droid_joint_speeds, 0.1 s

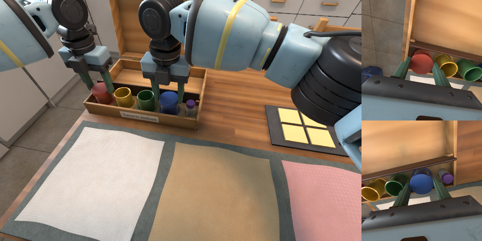R joints 129 0 -87 61 91 -94 73, 594 35 80, 0 0 -100, -20 -98 0, 56. L joints 128 34 -85 72 90 -96 27, 641 244 80, 0 0 -100, -20 -98 0, 55. Torso joints 260. Base. Head 0 50. Camera 235 0 406, 64 0 -77, 0 -100 0

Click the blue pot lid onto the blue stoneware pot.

[0.00, 0.00, 0.00, 0.02, 0.00, 0.00, 0.01, 0.35, 0.00, 0.00, 0.00, -0.01, 0.01, -0.02, 0.00, 0.40, 0.000, 0.000, 0.000, 0.00, 0.00, 0.00]
